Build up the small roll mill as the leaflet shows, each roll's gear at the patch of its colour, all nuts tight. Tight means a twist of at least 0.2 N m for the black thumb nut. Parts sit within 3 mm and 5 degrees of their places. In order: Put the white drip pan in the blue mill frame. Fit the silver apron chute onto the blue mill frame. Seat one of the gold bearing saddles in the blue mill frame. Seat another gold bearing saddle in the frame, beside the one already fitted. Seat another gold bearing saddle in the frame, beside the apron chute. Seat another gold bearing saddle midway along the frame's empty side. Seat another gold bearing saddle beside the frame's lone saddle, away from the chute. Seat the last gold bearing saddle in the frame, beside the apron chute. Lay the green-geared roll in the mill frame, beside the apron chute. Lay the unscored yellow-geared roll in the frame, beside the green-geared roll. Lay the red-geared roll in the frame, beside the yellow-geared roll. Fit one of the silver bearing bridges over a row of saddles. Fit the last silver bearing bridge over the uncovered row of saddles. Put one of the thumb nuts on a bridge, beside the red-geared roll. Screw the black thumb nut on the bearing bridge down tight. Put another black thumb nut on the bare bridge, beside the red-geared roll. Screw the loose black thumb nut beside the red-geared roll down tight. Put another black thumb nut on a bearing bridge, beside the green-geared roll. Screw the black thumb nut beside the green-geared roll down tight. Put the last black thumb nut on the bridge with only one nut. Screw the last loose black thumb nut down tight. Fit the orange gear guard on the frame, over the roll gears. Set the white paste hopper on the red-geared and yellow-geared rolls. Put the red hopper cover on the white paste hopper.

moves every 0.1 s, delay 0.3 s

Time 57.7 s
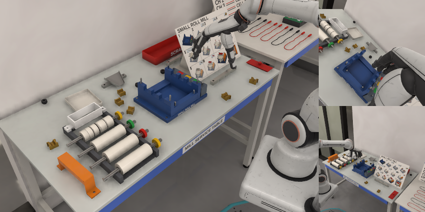C538 R554665527500600500414500550136t521485675i530648677m506649678r482650673l460647646e626590420

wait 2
Ri501500500m501500500r500485502l500497502
Ri503500500m502500500r501441491l502469509
Rm503500500r502416458l509424494
Ri503501500r503428424l511413455
Rr501466433l506444432
Rr501493463l502483451
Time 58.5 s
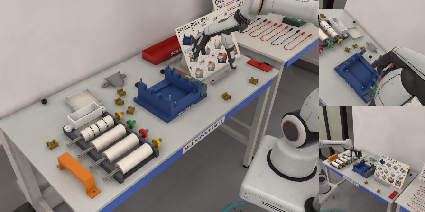C538 R554665527500600500414500550136t521485675i532648677m508649678r483591662l463611655e626590420

R500500500r501500491l501500480
Rr501500497l501502495
Rl501502495 B502502500
Rl500501496 B508507500
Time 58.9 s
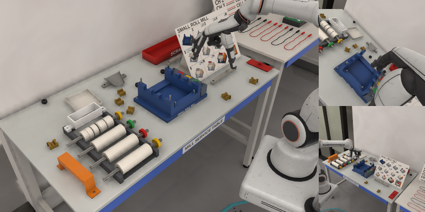C538 R554665527500600500414500550136t521484675i534648677m509649678r485557595l469554590e626590420

B515513500
B523520500
B530526500
B536532500
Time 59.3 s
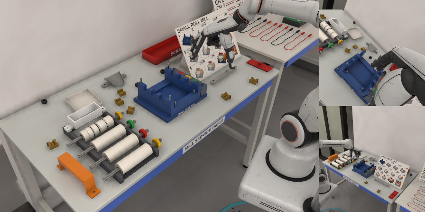C538 R550665526500600500413500550136t521484675i534648677m509649678r486557594l470555585e622590420

B540535500
B545538500
B548541500
B550544500
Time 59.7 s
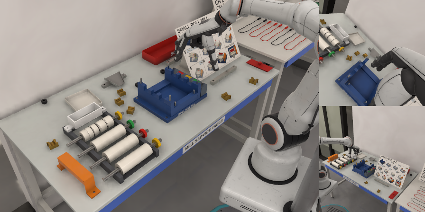C538 R530665522500600500413500550136t521484675i534648677m509649678r486557594l469555585e602590416

B551545500
B550544500
B549542500
B546540501
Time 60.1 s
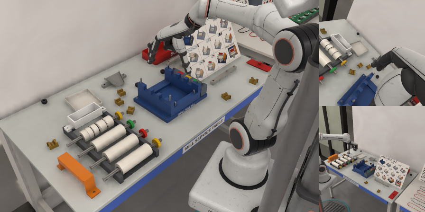C538 R501665517500600500413500550136t521484675i534648677m509649678r486557594l469555585e574590411

B543538501
B537532500
B532527500
B525522500
